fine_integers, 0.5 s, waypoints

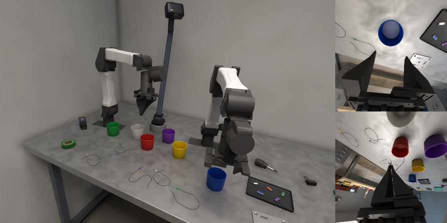R 178 -36 170, 42 16 -89, -76 61 -25, 3. L 393 357 114, 3 -1 -100, 0 100 -1, 75. Camera 919 284 507, -90 -23 -37, -27 96 6
17756,-3569,17040,-12167,23808,-658,328,39284,35681,11449,33,31072,-82,7500

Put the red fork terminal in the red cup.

17511,-3660,12210,-5385,27326,-486,0,39296,35663,11447,40,31074,-83,7500
